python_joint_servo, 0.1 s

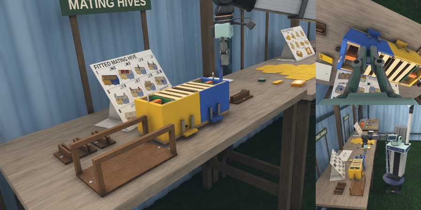R joints 11 104 143 143 1 -105 27, 758 -138 239, -1 1 -100, 62 79 0, 7. Torso joints 644. Camera 1206 748 408, -19 -93 -31, -97 23 -10
arm.servo_j([0.196, 1.818, 0.143, 0.143, 0.011, -1.828, 0.471])
arm.gripper.move(0.007)
torso.move(0.644)

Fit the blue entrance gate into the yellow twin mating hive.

arm.servo_j([0.170, 1.781, 0.145, 0.145, 0.013, -1.789, 0.714])
arm.gripper.move(0.000)
